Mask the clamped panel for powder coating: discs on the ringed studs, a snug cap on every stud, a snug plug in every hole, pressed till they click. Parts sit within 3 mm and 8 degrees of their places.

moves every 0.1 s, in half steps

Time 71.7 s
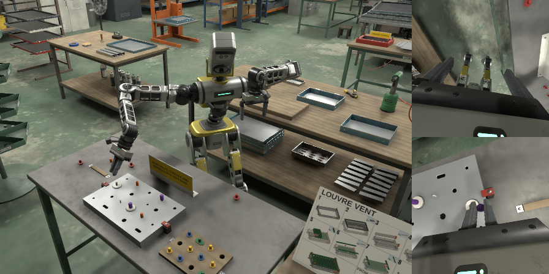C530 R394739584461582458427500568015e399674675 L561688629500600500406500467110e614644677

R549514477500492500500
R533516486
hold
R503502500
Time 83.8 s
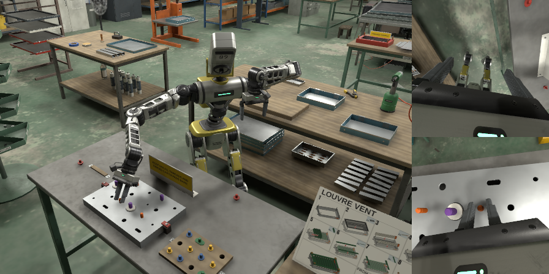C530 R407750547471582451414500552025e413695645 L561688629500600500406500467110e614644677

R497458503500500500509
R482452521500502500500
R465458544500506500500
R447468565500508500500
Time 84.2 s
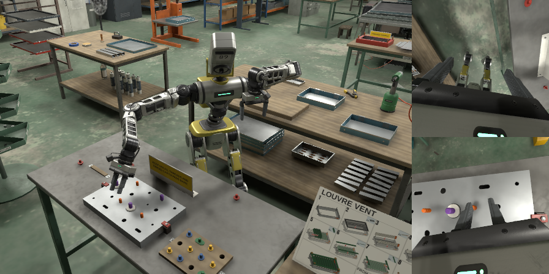C530 R402740553469582451416501554034e409691650 L561688629500600500406500467110e614644677

R436480577500508500500
R431488580500510500500
R431494583501510498500
R431498583501508498500
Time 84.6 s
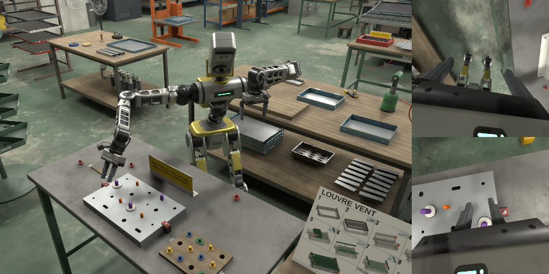C530 R387738571466582454420501560034e401681665 L561688629500600500406500467110e614644677

R431498583502508501500
R431500583502508501500e489460567
R431502583501510498500
R431504583501510498500
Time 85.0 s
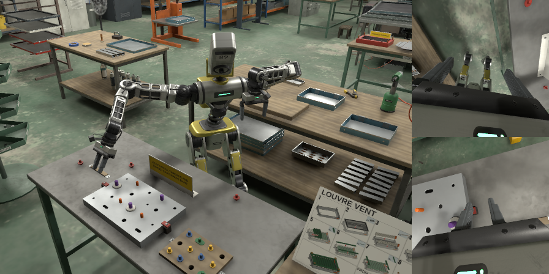C530 R371737589463582456424500565034e399671680 L561688629500600500406500467110e614644677

R430506585500508500500
R430508585500508500500
R431508583500510500500e504482548
R431510580500510500500e503490545
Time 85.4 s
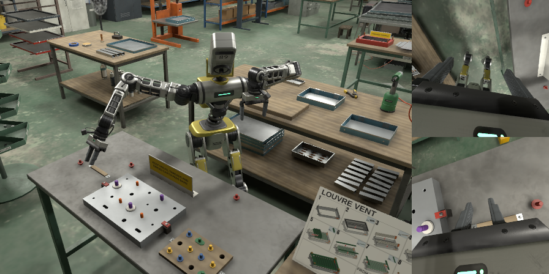C530 R358739605460582458428500569034e399665691 L561688629500600500406500467110e614644677

R429514582500508500500e503494539
R431516583500508500500e502498534
R432520582502510501500e502506531
R436526577502510501500
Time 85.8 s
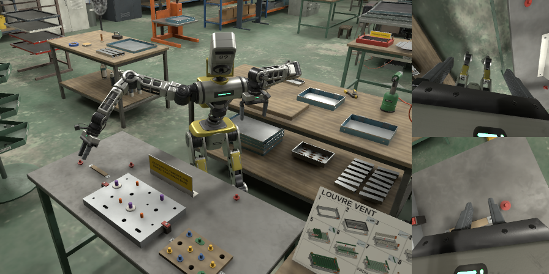C530 R343742623457582461433500574034e400665700 L561688629500600500406500467110e614644677

R441532571500508500500
R456542554500506500500
R470548535500506500500
R486550517
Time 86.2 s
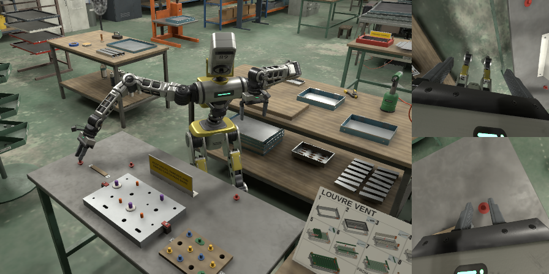C530 R333753636455582464437500578034e399670702 L561688629500600500406500467110e614644677

R496546505
R500528500
hold
hold
R500500500
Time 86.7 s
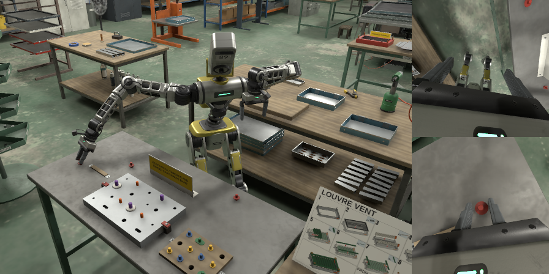C530 R332758636455582464437500578034e398672700 L561688629500600500406500467110e614644677

R500500500500500500466
hold
hold
hold
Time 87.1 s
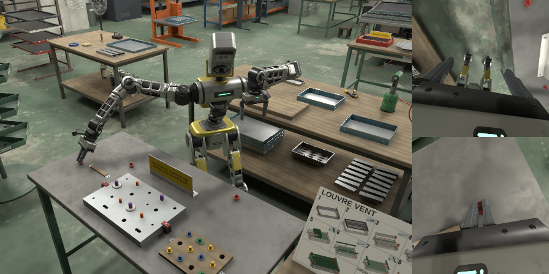C530 R332758636455582464437500578010e398672700 L561688629500600500406500467110e614644677

R500496500
R500480500
R503460497
R517446486501498498500e507476517
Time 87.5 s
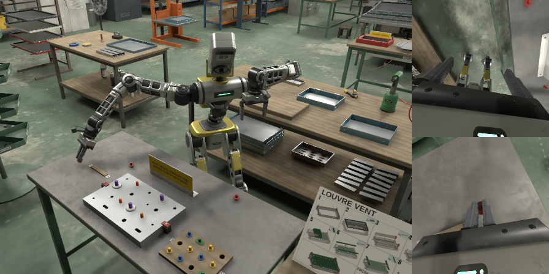C530 R333752635455582464437500578010e399670701 L561688629500600500406500467110e614644677

R536444470500494500500e508468512
R556452451500492500500e507466498
R571462437500492500500e506468487
R577470429500490500500e504476483
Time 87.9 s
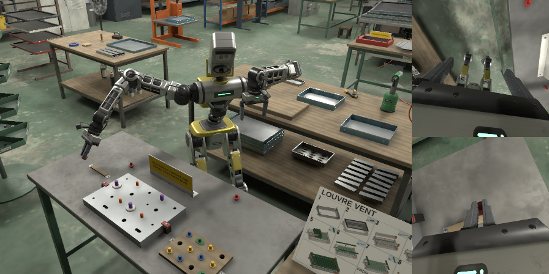C530 R344742626457582462433500575010e400663701 L561688629500600500406500467110e614644677

R580476429500490500500e501486480
R580480429500490500500
R580484429500492500500
R583488429498492499500
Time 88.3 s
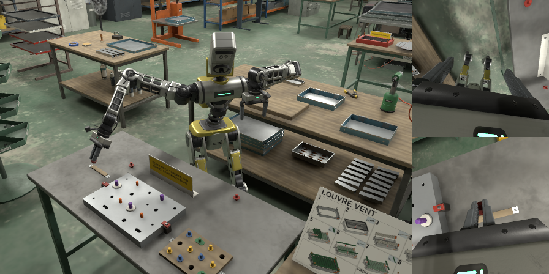C530 R361738611460582459428500570010e400661696 L561688629500600500406500467110e614644677

R581488427498490499500
R581490427500490500500
R581494427500490500500
R583496429500490500500
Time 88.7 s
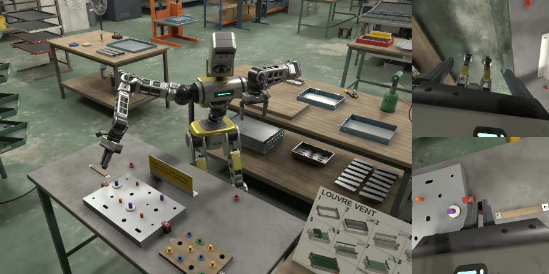C530 R381736593463582456423500564010e399665686 L561688629500600500406500467110e614644677

R580498429500490500500
R581500427498492499500
R581504427500492500500
R581508427500490500500
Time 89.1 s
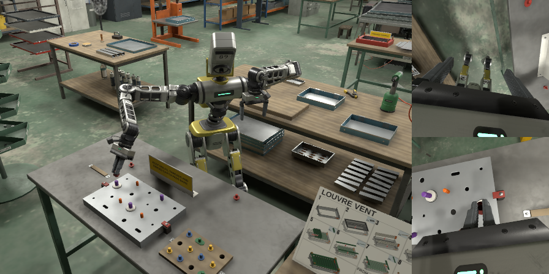C530 R399736577467582454419500558010e400674673 L561688629500600500406500467110e614644677

R579514430500490500500
R572524435499492502500
R564534444497492500500
R545542460498494499500
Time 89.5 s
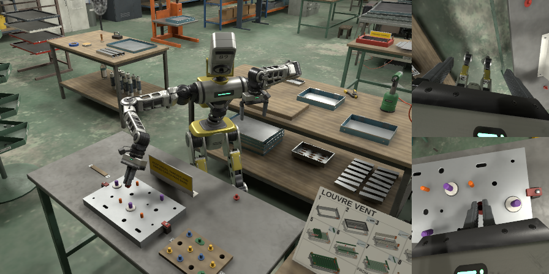C530 R414742564470582451415500553010e404686658 L561688629500600500406500467110e614644677

R527544478500494500500
R511530491
hold
hold
hold
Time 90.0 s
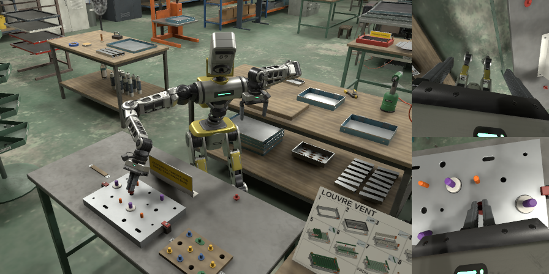C530 R416747562470582451414500552010e406690655 L561688629500600500406500467110e614644677

R502510501
R502522501
R500528500
R500530500
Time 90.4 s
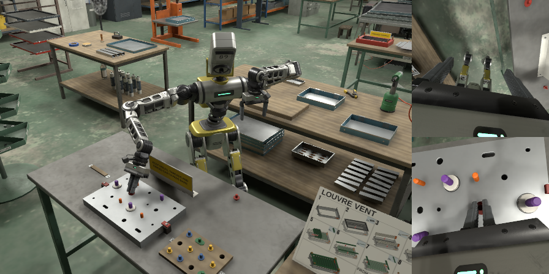C530 R417751562470582450414500552010e406691655 L561688629500600500406500467110e614644677

R500532500
R500544500
R500544500
hold
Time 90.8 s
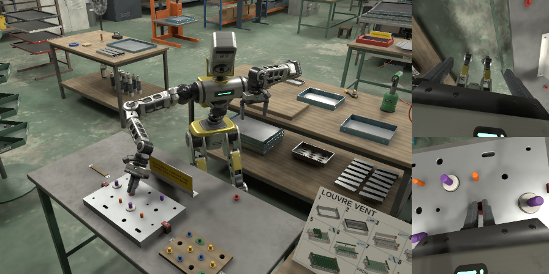C530 R417751562469580449415501552011e407691655 L562688630500600499406500467110e614644677

hold
hold
R500522500
R500504500507500498513
R500500500
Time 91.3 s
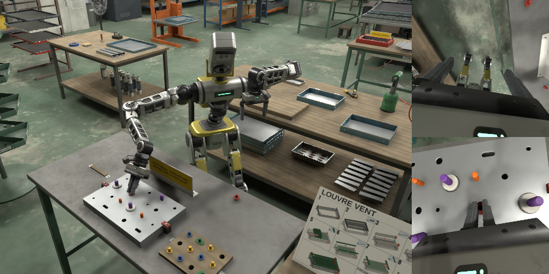C530 R417751562470581450415500552013e406691655 L561688629500600500406500467110e614644677

R500498500
hold
R500494500
R500480500
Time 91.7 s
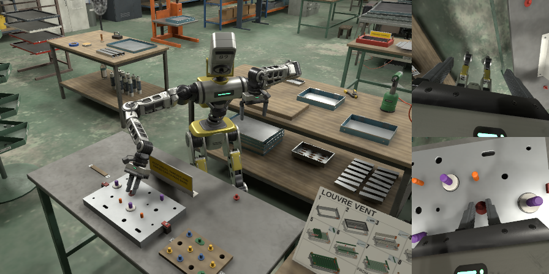C530 R417751562470582451415500552023e406691654 L561688629500600500406500467110e614644677

R499462504501500498510
R495452527503502497500
R488454553503504497500
R483466581505506497500
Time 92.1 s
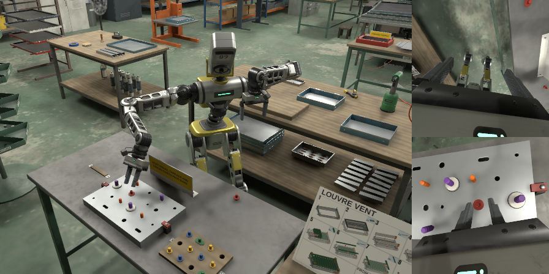C530 R416743566471583452415501553033e403685660 L561688629500600500406500467110e614644677

R480482599507506495500e474438573
R480494609507508495500
R478500611507508495500
R478506611508508497500
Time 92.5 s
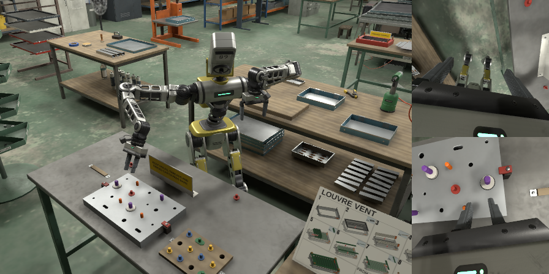C530 R411739590470586458418500558033e399671677 L561688629500600500406500467110e614644677

R480510609507508495500
R480516609507506495500
R478520608507506495500e514456578
R479528601507508495500e515468568
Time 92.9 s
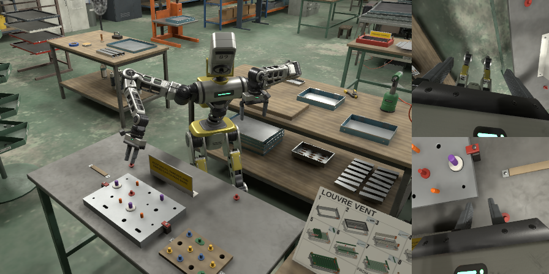C530 R407741611471588462421500561033e401659694 L561688629500600500406500467110e614644677

R483536591507508495500
R487546568505506497500
R491554545503504497500
R496554520503502497500
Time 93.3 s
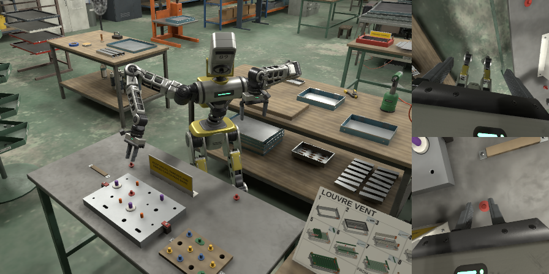C530 R403750629472590467424500565033e403657702 L561688629500600500406500467110e614644677

R499548504
R500530500
hold
hold
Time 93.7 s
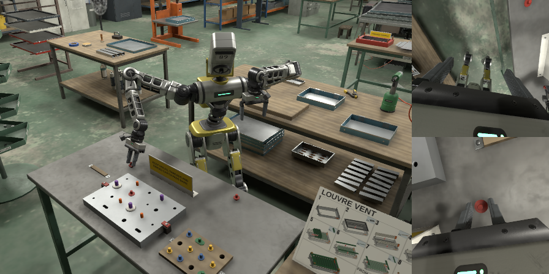C530 R403758630473591468425500566033e401660699 L561688629500600500406500467110e614644677

hold
R500500500500500500466
hold
hold
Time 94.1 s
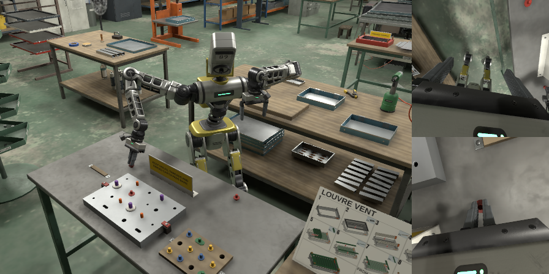C530 R403758630473591468425500566011e401660699 L561688629500600500406500467110e614644677

hold
R500496500
R500478500
R501458498
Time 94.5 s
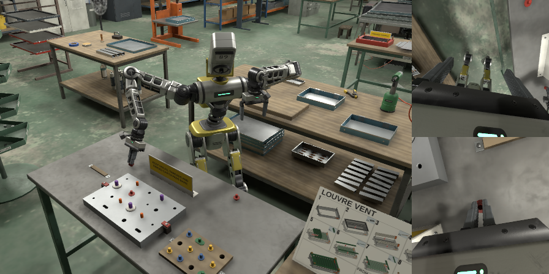C530 R403755630473591468425500566010e402659700 L561688629500600500406500467110e614644677

R507440485500496500500
R516432466500490500500
R528440440500486500500
R539452415500486500500
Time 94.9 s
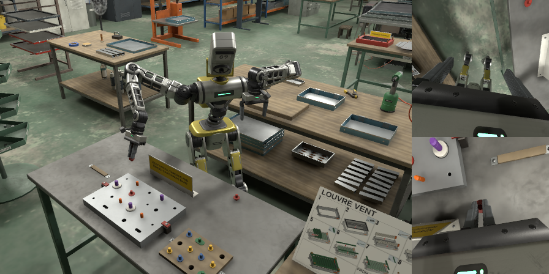C530 R407743623475591466421500561010e403655700 L561688629500600500406500467110e614644677

R547466403500486500500
R548478399500486500500
R549486397500484500500
R549490397499484502500
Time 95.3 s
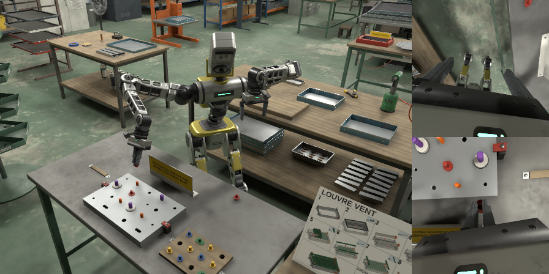C530 R418737598479591464414500550010e400664683 L561688629500600500406500467110e614644677

R549494397497484500500
R549498397497486500500
R548502399500486500500
R549504397500484500500
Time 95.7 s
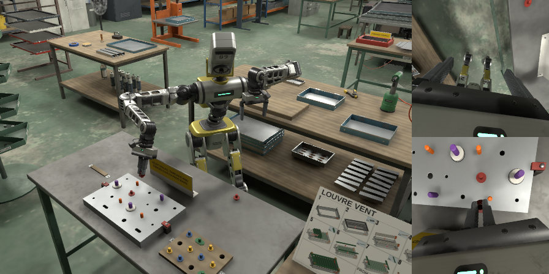C530 R428736579483591462409500542010e402682663 L561688629500600500406500467110e614644677

R549506397497484500500
R551510398497486500500e560564412
R551512398499486502500
R549514397499484502500
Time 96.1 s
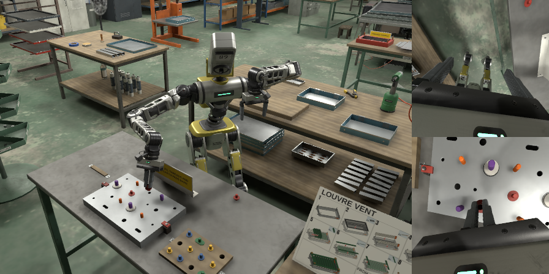C530 R440739554488591461405500530010e415697643 L561688629500600500406500467110e614644677

R545520404497484500500
R539526415496486502500
R531532434496490502500
R521534455499492502500
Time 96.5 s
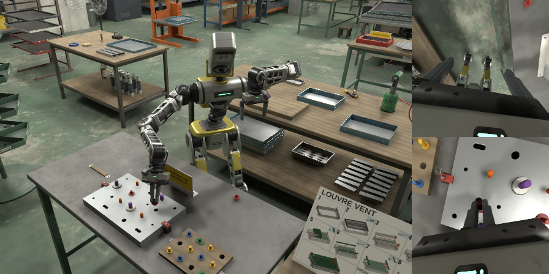C530 R448745538492591459402500521010e431702630 L561688629500600500406500467110e614644677

R508522475
R502506491497498500500
R498500499
hold
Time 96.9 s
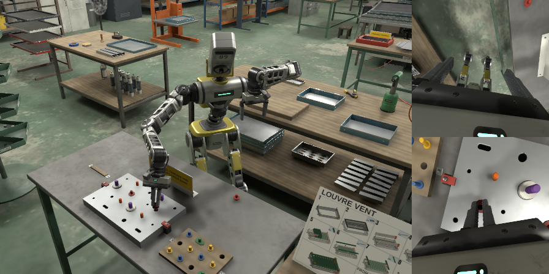C530 R449747536492591458402500519010e435703628 L561688629500600500406500467110e614644677

hold
R500510500
R498522499
R498530499
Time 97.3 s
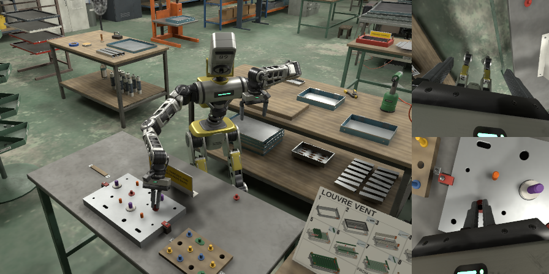C530 R449750536492591458402500519010e435703628 L561688629500600500406500467110e614644677

R500532500
R500536500
R499546502
R499550502
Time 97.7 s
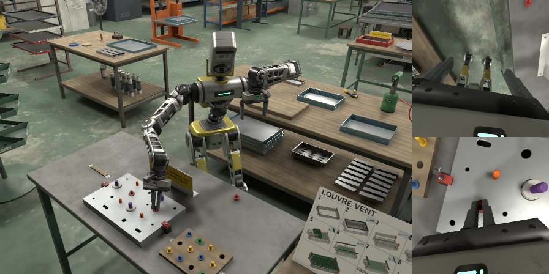C530 R449752536492589456402501519011e435705629 L561687630500600499406500467110e614644677

hold
hold
hold
R499526502
R500504500508500499513
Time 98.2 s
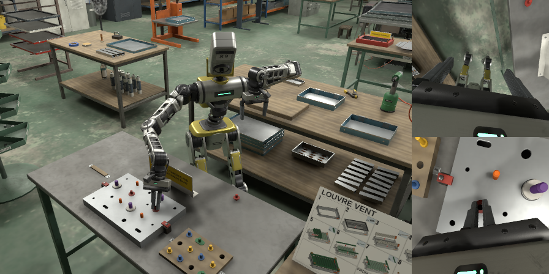C530 R449752536492589456402501519011e435705629 L561688629500600500406500467110e614644677

R500500500
hold
hold
R500494500
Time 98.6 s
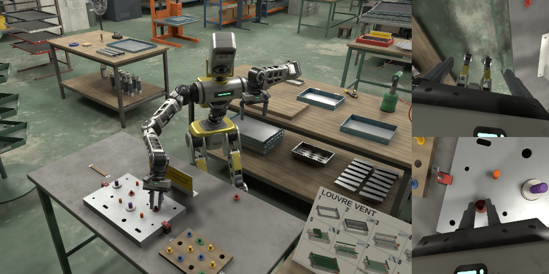C530 R449752536492591458402500519023e435704628 L561688629500600500406500467110e614644677

R500478500
R504460501500498500510
R526452509499492502500
R552452516496486502500
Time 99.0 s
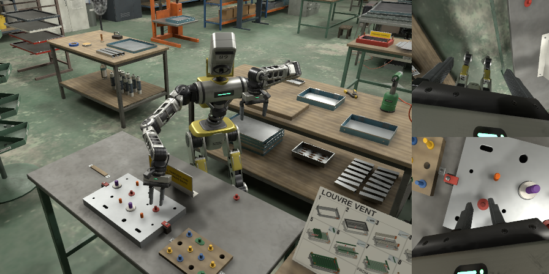C530 R450746536493591458402500518033e434702628 L561688629500600500406500467110e614644677

R578464523494482500500
R597478528494480500500
R607490532496478502500
R610494532496478499500
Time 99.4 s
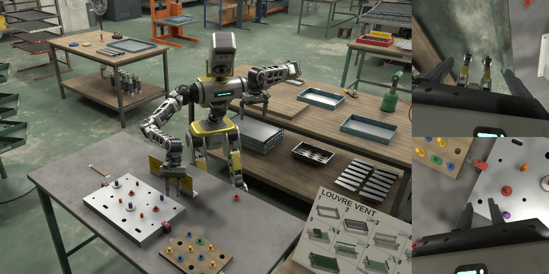C530 R471739542499588453400500502033e434702628 L561688629500600500406500467110e614644677

R607498532496478499500
R607502532496478499500
R607504532496478499500
R607506532494478498500
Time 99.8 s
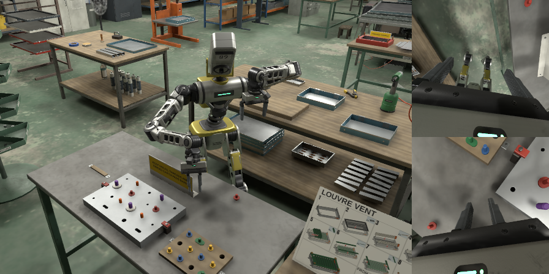C530 R492738548506587451401500488033e440705626 L561688629500600500406500467110e614644677

R607508532494478498500
R607510532496478499500
R607514532496478499500
R606518531494478498500
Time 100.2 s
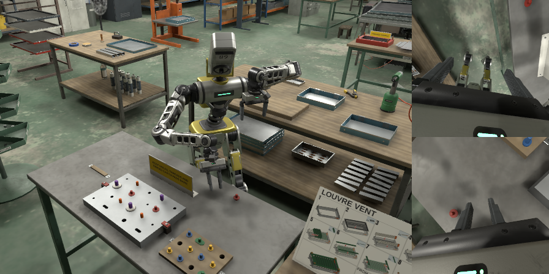C530 R518741556516585449405500469033e450708623 L561688629500600500406500467110e614644677

R600526531494478498500
R591534529494478498500
R568544522496482499500
R546550514497486497500
